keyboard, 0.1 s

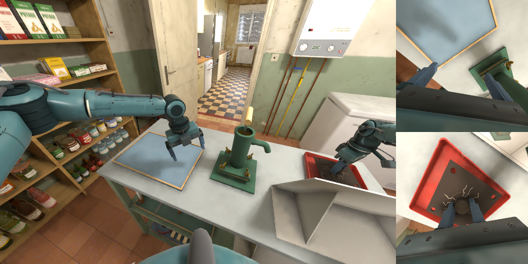R 600 466 362, 0 100 1, -93 0 -36, 33. L -37 380 382, 18 98 6, 91 -19 36, 110. Base. Camera 525, 0 59 80, 100 0 0

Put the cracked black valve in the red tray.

R> f6 x8
